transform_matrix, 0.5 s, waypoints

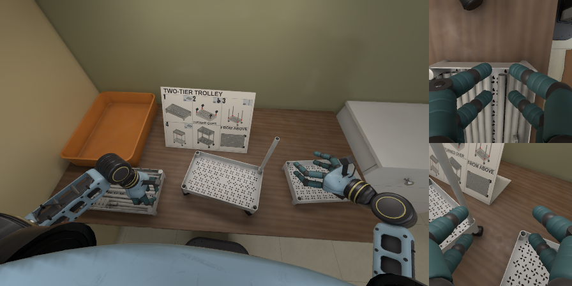R 417 -260 245, 71 49 -50, 57 -82 1, 70, tips 19 -43 131, 19 43 131, -19 43 131, -19 -43 131. L 285 280 107, 1 -14 -99, -100 -7 0, 18, tips 18 17 131, 19 -17 131, -19 -17 131, -19 17 131. Base. Head 8 56. Camera 122 10 749, 55 8 -83, 14 -99 0
right matrix: 0.407 0.573 0.711 0.417 0.291 -0.819 0.494 -0.260 0.866 0.006 -0.501 0.245; gripper: 0.070; thumb: 0.019 -0.043 0.131; index: 0.019 0.043 0.131; middle: -0.019 0.043 0.131; ring: -0.019 -0.043 0.131
left matrix: 0.066 -0.998 0.010 0.285 -0.987 -0.067 -0.143 0.280 0.143 0.000 -0.990 0.107; gripper: 0.018; thumb: 0.018 0.017 0.131; index: 0.019 -0.017 0.131; middle: -0.019 -0.017 0.131; ring: -0.019 0.017 0.131
base: 0.000 0.000 0.000
head: 0.140 0.977

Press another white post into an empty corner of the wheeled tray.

left matrix: 0.064 -0.998 0.011 0.286 -0.988 -0.065 -0.139 0.278 0.140 -0.002 -0.990 0.105; ring: -0.019 0.017 0.132
